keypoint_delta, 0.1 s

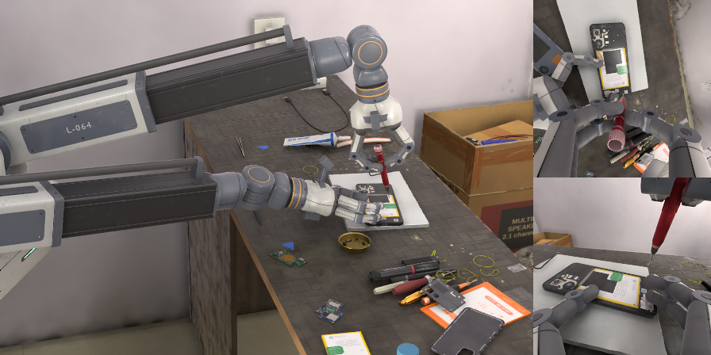R 210 846 1526, 94 26 21, 26 -15 -95, 60, tips 0 -39 137, 12 38 139, -12 38 139. L 225 750 1497, 19 98 2, 97 -19 -14, 0, tips 0 11 129, 12 -6 130, -12 -7 130. Camera 875, 0 46 89, 100 -1 0

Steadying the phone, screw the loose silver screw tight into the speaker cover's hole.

R500501500499501504501499496t500499500i500500500m500500500 L503517498495502500504500499t500498499i500501500m500502499
